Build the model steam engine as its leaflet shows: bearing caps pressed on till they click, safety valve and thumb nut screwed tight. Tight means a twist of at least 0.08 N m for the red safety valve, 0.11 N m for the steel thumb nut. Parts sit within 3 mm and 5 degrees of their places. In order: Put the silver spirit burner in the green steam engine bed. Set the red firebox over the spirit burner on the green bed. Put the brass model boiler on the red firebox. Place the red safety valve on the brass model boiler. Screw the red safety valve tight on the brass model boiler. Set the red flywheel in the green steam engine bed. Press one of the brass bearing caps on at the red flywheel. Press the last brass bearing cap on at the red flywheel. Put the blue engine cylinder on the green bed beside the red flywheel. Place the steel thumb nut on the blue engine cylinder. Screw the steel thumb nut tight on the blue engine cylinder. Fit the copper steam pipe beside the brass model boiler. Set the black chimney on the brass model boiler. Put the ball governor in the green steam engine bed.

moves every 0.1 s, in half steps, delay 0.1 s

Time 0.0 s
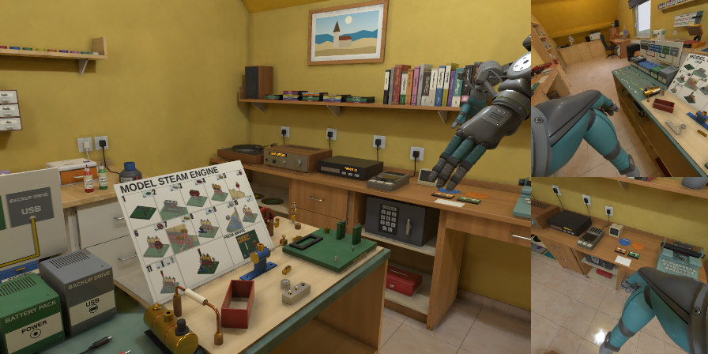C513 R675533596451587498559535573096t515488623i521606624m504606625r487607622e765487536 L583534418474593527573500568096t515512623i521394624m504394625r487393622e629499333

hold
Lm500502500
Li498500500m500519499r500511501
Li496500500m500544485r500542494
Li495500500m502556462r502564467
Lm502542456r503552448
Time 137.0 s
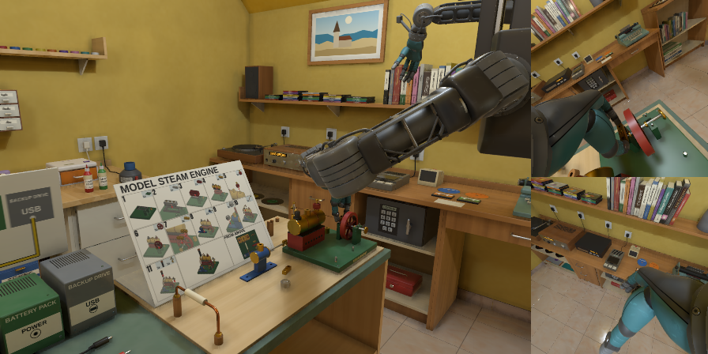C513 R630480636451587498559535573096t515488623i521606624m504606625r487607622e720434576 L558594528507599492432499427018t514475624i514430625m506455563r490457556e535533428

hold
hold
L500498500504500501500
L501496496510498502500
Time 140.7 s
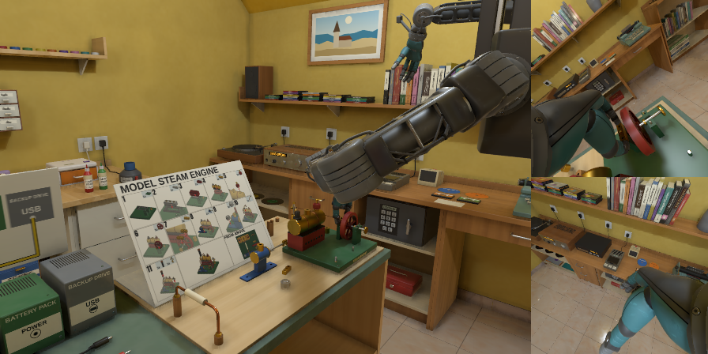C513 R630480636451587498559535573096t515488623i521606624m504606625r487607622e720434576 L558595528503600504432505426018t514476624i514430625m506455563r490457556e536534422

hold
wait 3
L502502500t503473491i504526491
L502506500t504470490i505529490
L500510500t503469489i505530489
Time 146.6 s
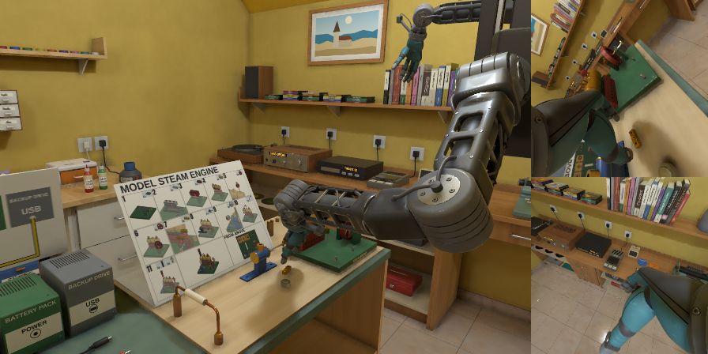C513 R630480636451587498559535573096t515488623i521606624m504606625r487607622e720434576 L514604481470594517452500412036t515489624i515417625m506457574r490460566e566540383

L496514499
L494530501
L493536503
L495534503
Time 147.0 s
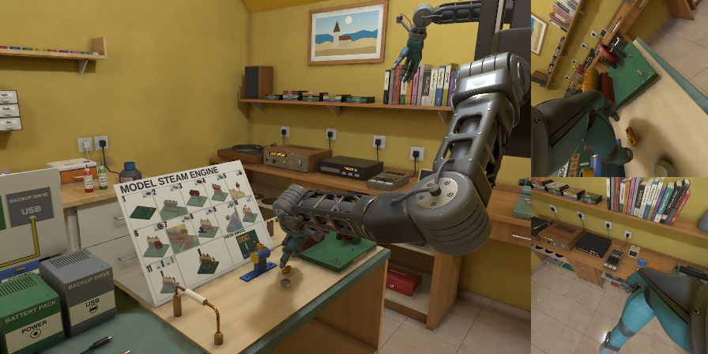C513 R630480636451587498559535573096t515488623i521606624m504606625r487607622e720434576 L513609481470594517452500412036t515489624i515417625m506457574r490460566e566542385

L495530503
L498526502
L498514502
hold
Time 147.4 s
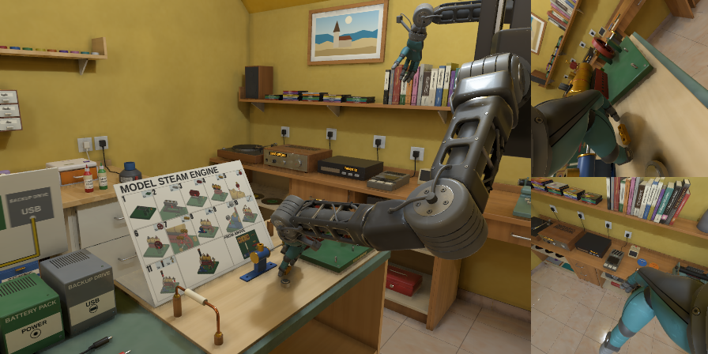C513 R630480636451587498559535573096t515488623i521606624m504606625r487607622e720434576 L512614482470594517452500412036t515489624i515417625m506457574r490460566e567545387

hold
Li501501500
Lt500494500i500506500
hold
L500500500
Lt500496500i500505500
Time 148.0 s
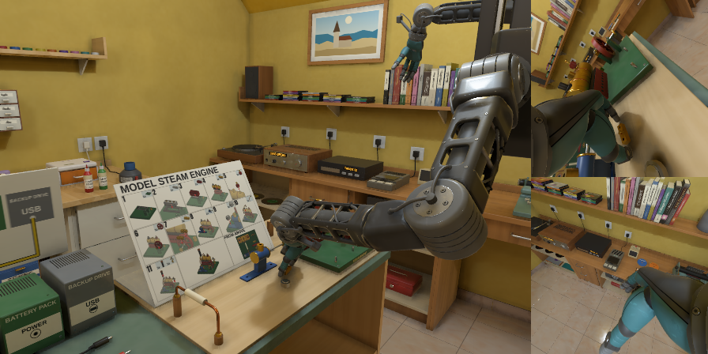C513 R630480636451587498559535573096t515488623i521606624m504606625r487607622e720434576 L512614482470594517452500412030t515484624i514422625m506457574r490460566e567545387

L500500500t500497500i500505500
Lt500497500
Lt500496500i500505500
Lt500496500i500505500
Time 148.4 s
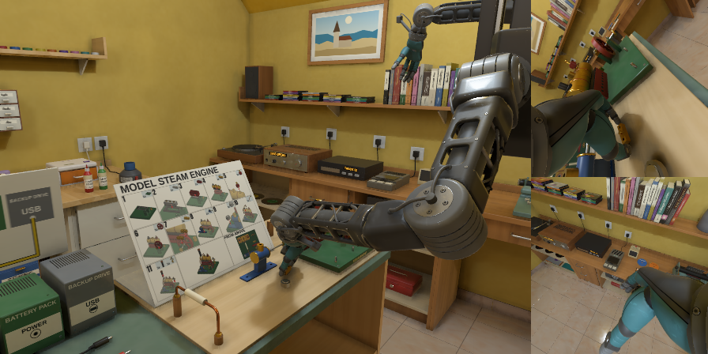C513 R630480636451587498559535573096t515488623i521606624m504606625r487607622e720434576 L512614482470594517452500412025t515481624i514426625m506457574r490460566e567545387

Lt500496500
Lt500496500i500505500
Lt500501500i500505500
Lt500497499i501504499
Lt501489498i502511498m500500498r500500498
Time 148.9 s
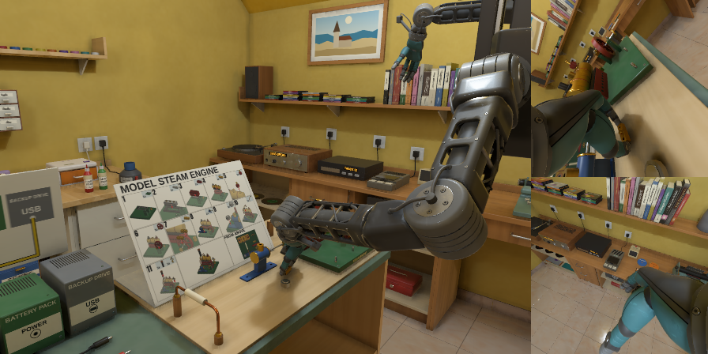C513 R630480636451587498559535573096t515488623i521606624m504606625r487607622e720434576 L512614482470594517452500412020t515479624i514430626m506457574r490460566e567545387

Lt502481496i503516496m500500497r500500497
Lt502481495i503517495m500500497
Lt502481495i503519494m500500497r500500497
L500496498t501489498i501512497m500500497r500500497
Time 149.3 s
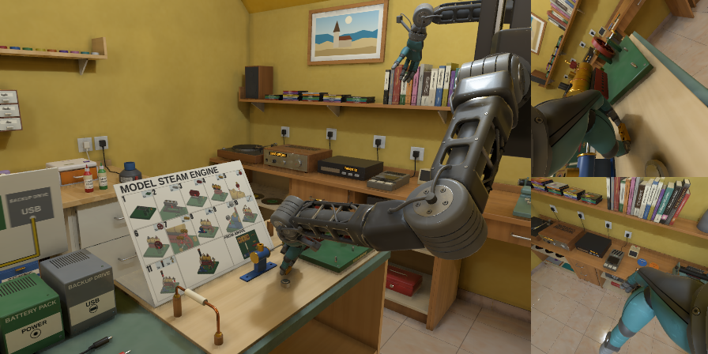C513 R630480636451587498559535573096t515488623i521606624m504606625r487607622e720434576 L512614482470594517452500412017t515476624i516431625m506457571r490460563e567545387

L500476498t500492499i500509498m500500497
L500452500m500500497r500500497
L502428502t501491498m500500497
L507414506m500500497r500499497
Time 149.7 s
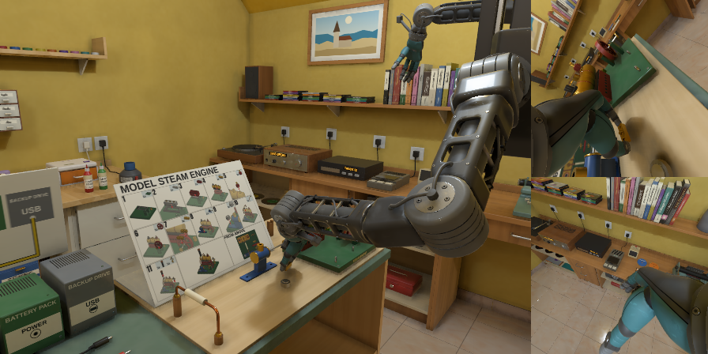C513 R630480636451587498559535573096t515488623i521606624m504606625r487607622e720434576 L512607481470594517452500412018t515477624i515431625m506457567r490460559e565541384

L519410514502502498500
L534414525502504498500t501490498m500499498
L552430535500506500500r500499499
L562444544500508500500t500491498
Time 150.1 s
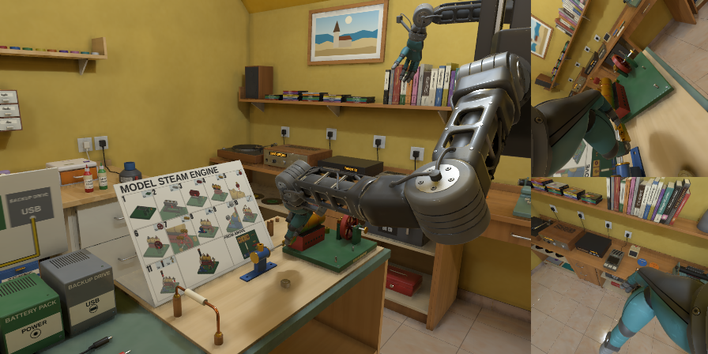C513 R630480636451587498559535573096t515488623i521606624m504606625r487607622e720434576 L518589485471594518450501413019t515477624i515431625m506456564r490459557e563534381

L573464550500508500500m500499499r500499499
L579476553500510500500
L582486556500510500500
L580488558502510498500
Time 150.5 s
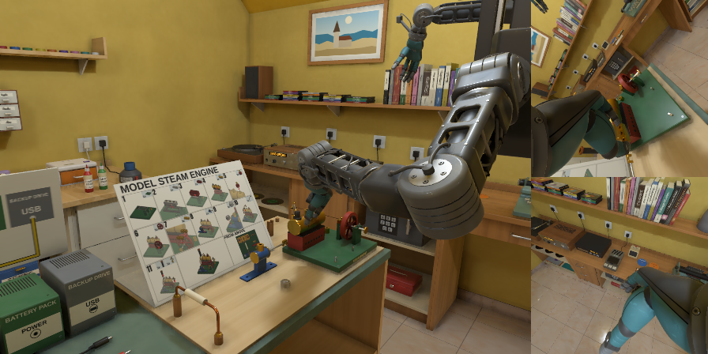C513 R630480636451587498559535573096t515488623i521606624m504606625r487607622e720434576 L534581495471594519445500417019t515477624i515431625m506455563r490458556e560536384

L582490556502510498500
L582490556500510500500
L582488556500510500500e501552551
L580490556500510500500e507554557
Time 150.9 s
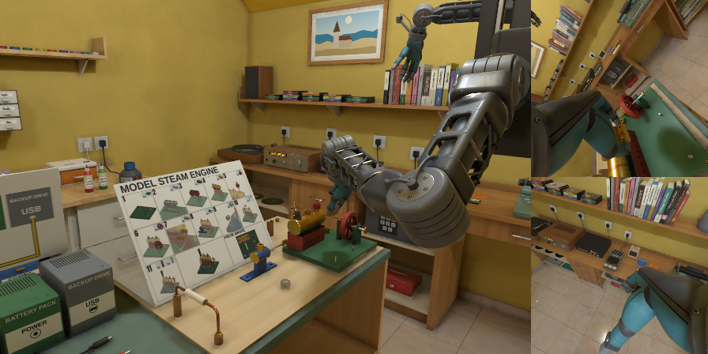C513 R630480636451587498559535573096t515488623i521606624m504606625r487607622e720434576 L552579507473594521439500421019t515477624i515431625m506455563r490458556e560545393

L579504553500510498500
L569520549502510498500
L548542533
L525554516500502500500
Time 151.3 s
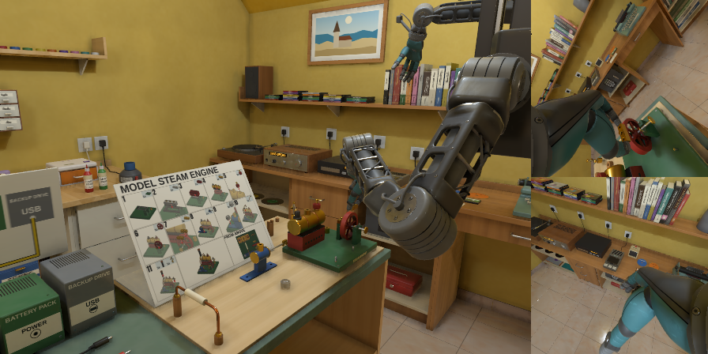C513 R630480636451587498559534573096t515488623i521606624m504606625r487607622e720434576 L567581518475594524434501425019t515477624i515431625m506455563r490458556e563554403

L509550504
L502534500
L500518500
hold
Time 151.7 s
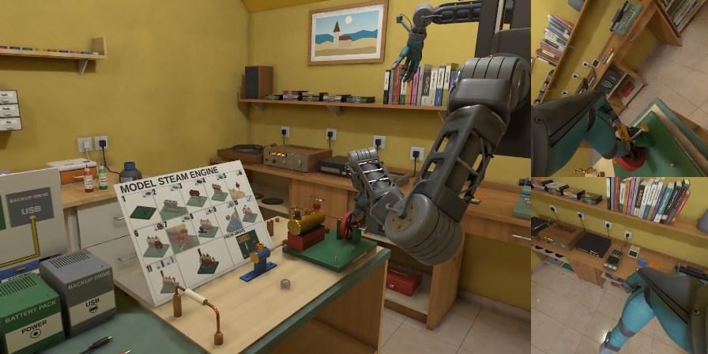C513 R630480636451587498559535573096t515488623i521606624m504606625r487607622e720434576 L569590519475594524434501425019t515477624i515431625m506455563r490458556e566555403

L500500500
hold
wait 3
L500502500500502502500
L498506500498504502500
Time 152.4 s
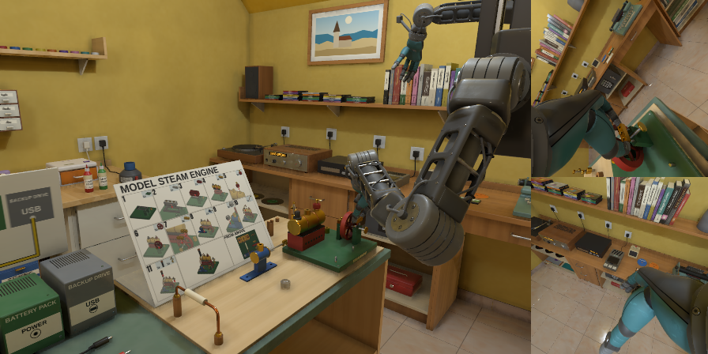C513 R630480636451587498559535573096t515488623i521606624m504606625r487607622e720434576 L569591519475594524434501425019t515477624i515431625m506455563r490458556e566555403

L498510502498504502500
L498508502
L500506500
L500504500
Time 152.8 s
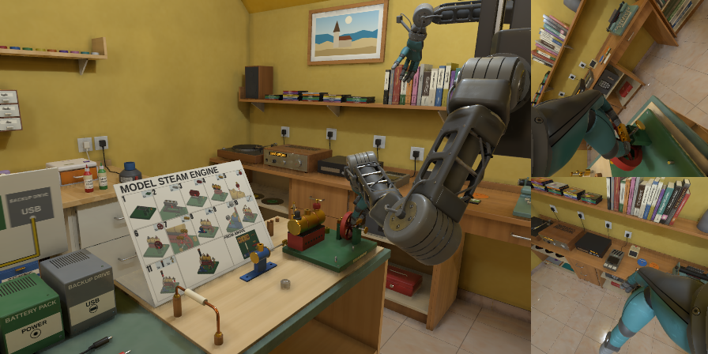C513 R630480636451587498559535573096t515488623i521606624m504606625r487607622e720434576 L569592519474594523432500427019t515477624i515431625m506455563r490458556e565555403

L500504500
hold
L500504500
L500504500
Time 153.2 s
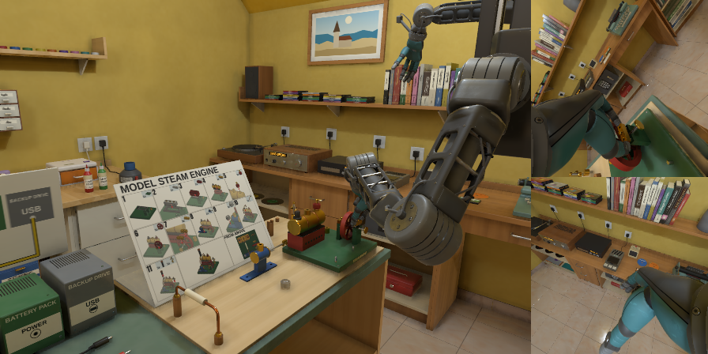C513 R630480636451587498559535573096t515488623i521606624m504606625r487607622e720434576 L569593519474594523432500427019t515477624i515431625m506455563r490458556e565556403

L500504500
L500506500
L500510500
L500508500
